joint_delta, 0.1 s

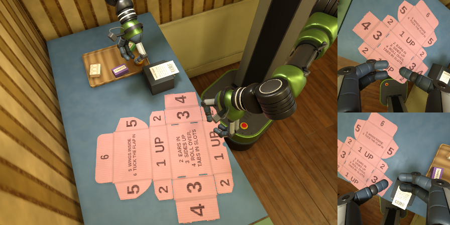R joints 8 24 66 51 -87 73, 663 -190 248, 26 17 -95, 4 -99 -17, 20, tips 0 -19 130, 12 18 130, -12 18 130. L joints 8 24 67 52 -87 74, 661 188 249, 25 -18 -95, -5 -98 17, 20, tips 0 19 129, 12 -18 131, -12 -18 131. Torso joints 830. Base. Camera 993 364 921, -34 -39 -86, -72 70 -3

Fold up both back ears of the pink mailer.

R499500500500500500501t500500500i500500499m500500499 L500500499500500499499t500500500i500500500m500500500 B501502498
